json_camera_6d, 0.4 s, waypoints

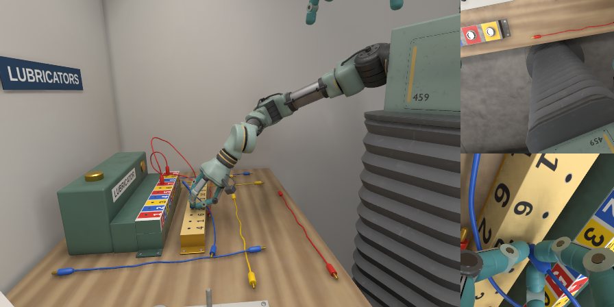R -109 143 787, -61 78 14, -79 -58 -19, 12, tips 0 -17 147, 12 -1 142, -13 5 145. L 192 -250 443, 3 97 23, -41 -20 89, 142, tips 0 82 147, 71 -41 147, -71 -41 147. Base. Camera 384, -3 -97 -23
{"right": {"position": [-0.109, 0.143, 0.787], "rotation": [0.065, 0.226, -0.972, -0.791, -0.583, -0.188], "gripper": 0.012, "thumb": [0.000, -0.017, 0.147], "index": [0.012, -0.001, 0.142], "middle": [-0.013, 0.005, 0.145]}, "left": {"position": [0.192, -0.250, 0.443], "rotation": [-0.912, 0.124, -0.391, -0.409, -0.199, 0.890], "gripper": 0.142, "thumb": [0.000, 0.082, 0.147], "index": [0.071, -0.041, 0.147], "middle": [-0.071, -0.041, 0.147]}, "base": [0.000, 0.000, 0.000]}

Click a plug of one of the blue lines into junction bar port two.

{"right": {"position": [-0.111, 0.141, 0.786], "rotation": [0.065, 0.236, -0.970, -0.933, -0.331, -0.143], "gripper": 0.017, "thumb": [0.000, -0.020, 0.147], "index": [0.013, 0.000, 0.142], "middle": [-0.015, 0.006, 0.145]}, "left": {"position": [0.191, -0.250, 0.443], "rotation": [-0.912, 0.124, -0.392, -0.409, -0.200, 0.890], "gripper": 0.142, "thumb": [0.000, 0.082, 0.147], "index": [0.071, -0.041, 0.147], "middle": [-0.071, -0.041, 0.147]}, "base": [0.000, 0.000, 0.000]}
